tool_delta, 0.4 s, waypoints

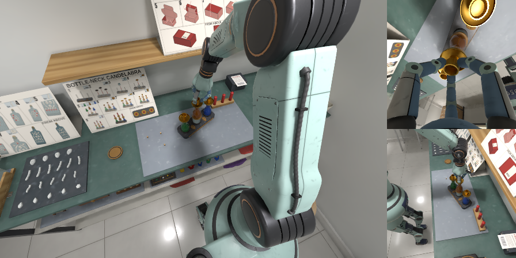R 20 518 516, -21 98 -1, 54 11 -83, 23, tips 0 -19 146, 17 10 146, -17 9 147. Base. Head -20 57. Camera 746, 0 84 54, 100 0 0

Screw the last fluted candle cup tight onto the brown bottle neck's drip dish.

R499500500496513524507t500495500i504503500m496502500 B500500500
